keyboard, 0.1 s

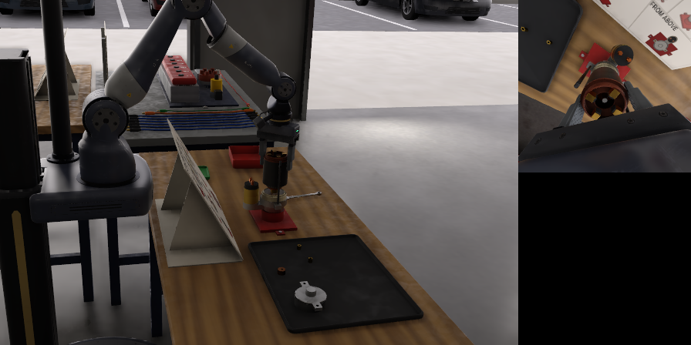R 75 600 1611, -1 100 0, -91 -1 42, 71. Base. Camera 783, 2 36 93, 100 -4 0

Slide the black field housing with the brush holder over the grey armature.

> f2 x10
